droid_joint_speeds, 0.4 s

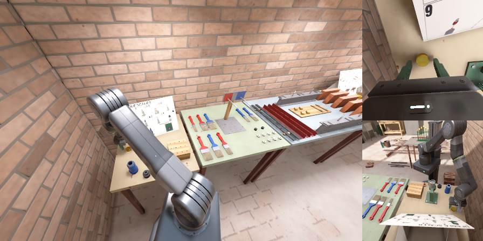R joints -65 64 69 0 47 40, 374 511 24, 0 -1 -100, 42 -91 0, 57. Torso joints 487. Base. Camera -86 19 768, 74 14 -66, 19 -98 0

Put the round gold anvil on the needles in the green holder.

[0.00, 0.05, -0.01, 0.00, -0.04, 0.00, 0.85, 0.000, 0.000, 0.000, 0.000]
